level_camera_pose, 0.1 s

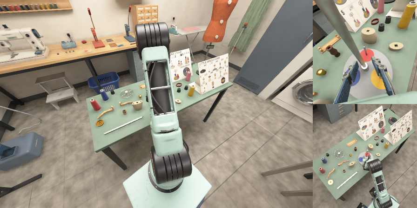R 34 638 637, 20 71 68, 96 -1 -27, 50. Base. Camera 704, 0 74 67, 100 0 0
R509659409520571568596499473050 B500500500

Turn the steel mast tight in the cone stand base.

R509662409515570570598499480050
